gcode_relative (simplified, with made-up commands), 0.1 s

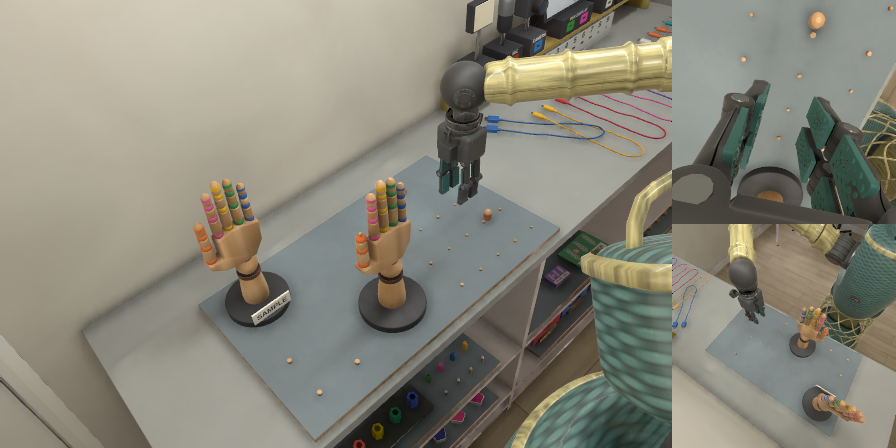R 649 -307 152, -1 1 -100, -99 -12 1, 36. Camera 26 308 892, 64 -33 -69, -54 -83 -11

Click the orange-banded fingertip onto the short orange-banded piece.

G91 G1 X-2.9 Y-17.6 Z-15.6
